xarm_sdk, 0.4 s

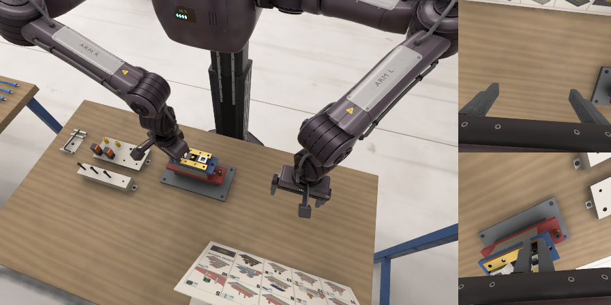R 404 -5 150, 0 0 -100, -34 -94 1, 9. L 423 362 172, 0 0 -100, 1 -100 0, 110. Base. Camera 709 287 857, -46 -18 -87, -31 95 -3
right.set_servo_cartesian([404.5, -5.1, 149.5, 179.7, 0.1, -20.2])
right.set_gripper_position(68)
left.set_servo_cartesian([423.0, 361.5, 172.0, 179.9, 0.1, 0.4])
left.set_gripper_position(850)
base.move(0.0, 0.0, 0.0)

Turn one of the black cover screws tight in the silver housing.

right.set_servo_cartesian([402.1, -8.0, 147.8, 179.8, 0.0, -52.9])
right.set_gripper_position(0)
left.set_servo_cartesian([423.3, 361.5, 171.9, 180.0, 0.1, 0.3])
base.move(0.1, -0.1, 0.0)
